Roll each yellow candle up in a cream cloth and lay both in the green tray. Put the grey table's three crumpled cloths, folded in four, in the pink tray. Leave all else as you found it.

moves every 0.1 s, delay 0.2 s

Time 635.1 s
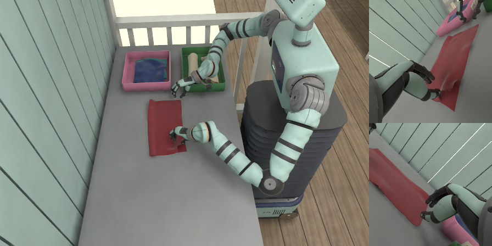C550 R492755508463591485410460483020t513523604i518555605m504556605e557718589 L493754438480597513586524455024t513479604i517442605m504443605e576731373

R503496500 L501496500500499500500
hold
hold
R499497497501497499500t500497500i500504500m500503500 L503495498500500501500
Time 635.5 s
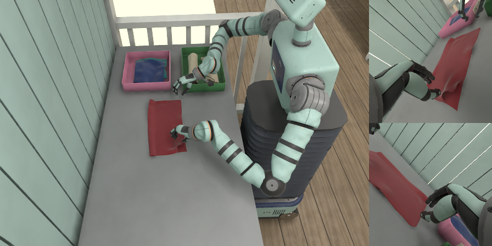C550 R493752508463592485410461481020t513523604i518555605m504556605e556716589 L494752438479597513586524456024t513479604i517442605m504443605e576731372

R496495493502493499500t500492500i500509500m500509500 L505492495500499501500
R494493490503489498500t500486500i500514500m500514500 L507490491500498502500
R493493488504486497500t500487500i500512500m500513500 L508488489500497502500
R493494487504485496500i500508500 L509486489499497502500
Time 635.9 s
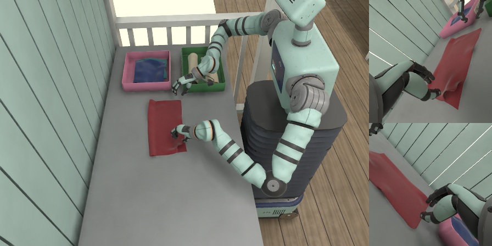C550 R492752506466593485411463474031t513518604i518561606m503561605e553712589 L495750436478597513587525457024t513479604i517442605m504443605e578730370

R492494486503485496500 L509487489499498502500
R492495486503485496500m500501500 L509487489500498503500
R493496487504485497500 L509488488499497502500
R494496487504485497500e482475489 L509488488499497502500
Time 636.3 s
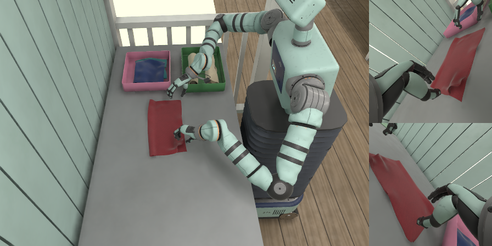C550 R488750500475595484418470452051t513507604i518571606m503572605e546703586 L499744431474596511587528460024t513479604i517442605m504443605e583728366

R494496486503485496500 L509489488499497502500
R494497486503485496500 L509489488499497502500
R494498486504485496500 L509490487499497502500
R494498486504485497500 L509490487500497502500
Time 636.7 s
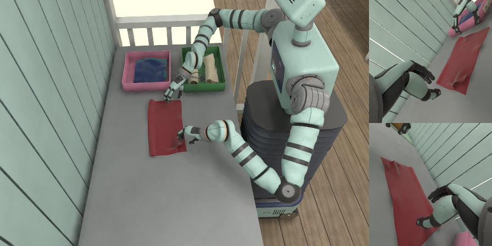C550 R485749494484597484430477432052t513507604i518572606m503572605e538692581 L502740425470595508588531464024t513479604i517442605m504443605e587725362

R495498486503485498500 L510490487499498502500
R495499487503485498500 L510491487499498501500
R494500487504485499500 L509491487499497501500
R495502487504485499500 L509492487499497501500
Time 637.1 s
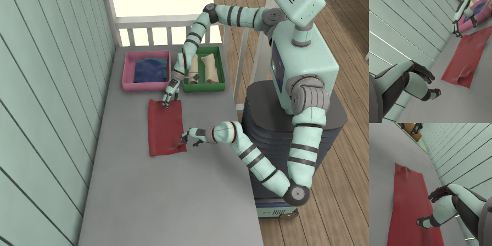C550 R483749487491599487447484417052t513507604i518572606m503572605e531682571 L506736419467594506588533467024t513479604i517442605m504443605e593722358

R496504486504484499500 L510492487499497501500
R496505486503484499500 L510492487499497501500
R496506487503485499500 L509492486499497502500
R496507487503485499500 L509492486499497502500
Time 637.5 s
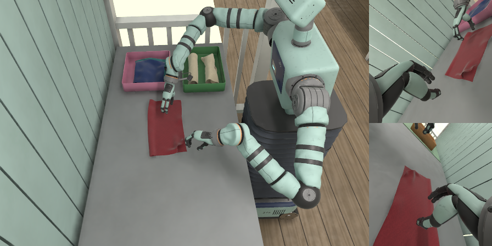C550 R480751481495600492468491406052t513507604i518572606m503572605e528688562 L510733413466594504589534471024t513479604i517442605m504443605e599718355

R496508487503485499500 L510492486499497501500
R496508487503485500500 L510493485499497501500
R496509487503485500500 L509494485499498501500
R497508490503488500500 L508495489499498501500
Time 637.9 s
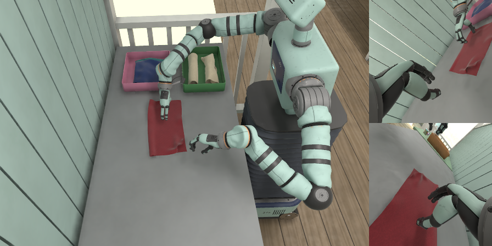C550 R478755475499600496491496400052t513507604i518572606m503572605e527695549 L514730406464593501590535474024t513479604i517442605m504443605e607714353

R499505493502492500500 L506496493
R500503497501496500500 L504497497
R501503500 L502498500
R501505501
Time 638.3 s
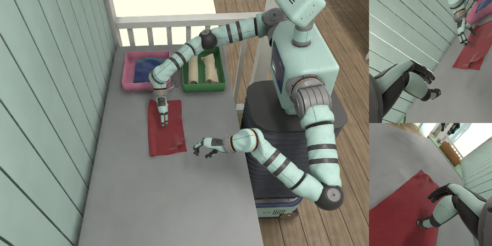C550 R476759471501600499507499400052t513507604i518572606m503572605e527698538 L517728401463593500590536476024t513479604i517442605m504443605e611712352

R501507502
R501507501
R502507501
R502507501
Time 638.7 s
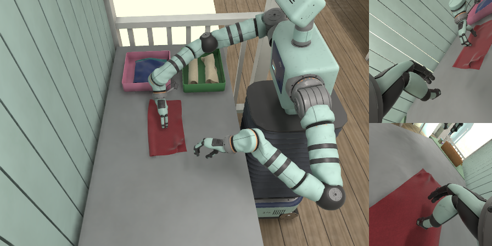C550 R476762471501600499508499400052t513507604i518572606m503572605e528700536 L517728401463593499590536476024t513479604i517442605m504443605e612712352

R501506501
R501505501
R502503501
R502501501
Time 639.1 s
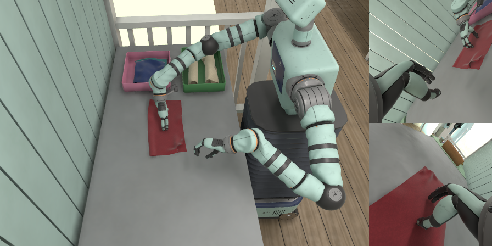C550 R476766471500600499508499400052t513507604i518572606m503572605e529702534 L517728401463593499590536476024t513479604i517442605m504443605e612712352

hold
hold
Rt500504500i500498499m500497500
Rt500509500i500492500m500492500
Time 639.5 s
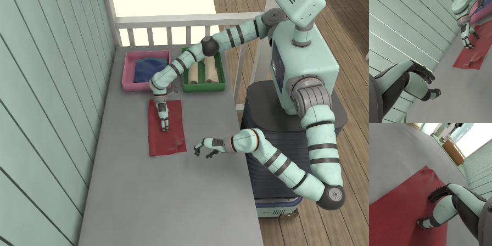C550 R476767470500600499508499400052t513507604i518572606m503572605e529703534 L517728401463593499590536476024t513479604i517442605m504443605e612712352

Rt500513500i500488500m500488500
Rt500513500i500488500m500488500
Rt500511500i500488500m500488500
R501500501t500510500i500495500m500495500
Rt500509500i500495500m500495500
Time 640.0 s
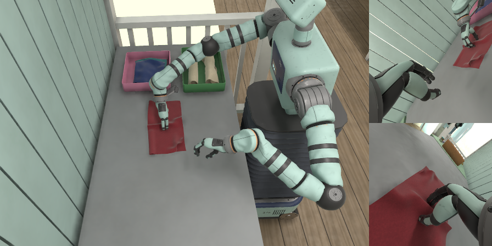C550 R476766470500600499508499400032t512516604i518561605m503561605e529703534 L517728401463593499590536476024t513479604i517442605m504443605e612712352

Rt501506498i500494498m500497499
Rt503521492i499483494m500491497
Rt505533483i499475489m501486494
hold
